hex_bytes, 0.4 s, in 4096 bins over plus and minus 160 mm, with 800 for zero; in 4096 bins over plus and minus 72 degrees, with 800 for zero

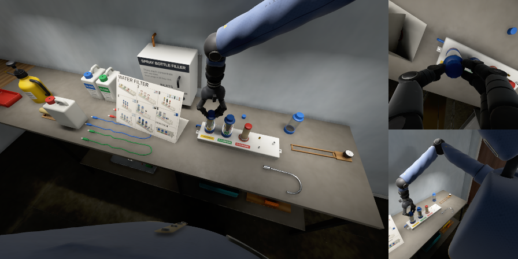R 84 640 595, 1 100 1, 100 -1 8, 33, tips 0 -26 175, 15 29 178, -15 29 178. Base. Camera 825, 0 80 60, 100 0 0

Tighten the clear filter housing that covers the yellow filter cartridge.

80A80A8007FC7FDCF5E1B800800800800800800800800800800800800
